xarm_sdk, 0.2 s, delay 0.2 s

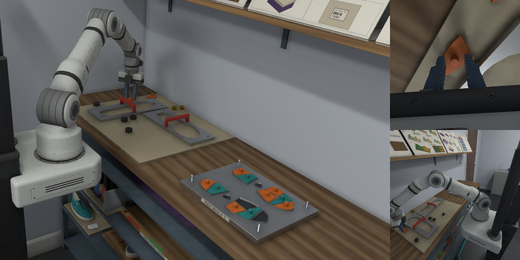R 581 417 34, -1 0 -100, 62 -79 0, 28. Base. Camera -442 -1271 763, 59 69 -41, 78 -62 9
arm.set_servo_cartesian([580.5, 417.0, 33.8, -179.8, 0.2, 38.2])
arm.set_gripper_position(213)
base.move(0.0, 0.0, 0.0)

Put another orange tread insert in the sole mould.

arm.set_servo_cartesian([580.8, 417.5, 28.4, -179.8, 0.1, 38.2])
arm.set_gripper_position(0)
